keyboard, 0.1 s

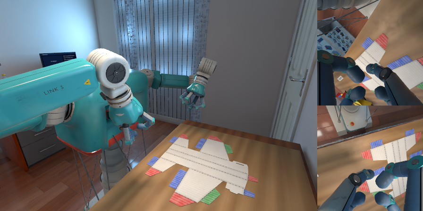R -76 235 417, 14 92 37, 99 -13 -3, 6, tips 0 0 123, 19 0 91, 0 19 91, -19 0 91. L 131 280 703, -41 87 -27, 51 46 73, 6, tips 0 0 123, 19 0 91, 0 -19 91, -19 0 91. Base. Camera 1220, -1 34 94, 100 3 0

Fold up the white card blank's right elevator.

R> d4 f4 w14 k1 e3 j2 L> x1
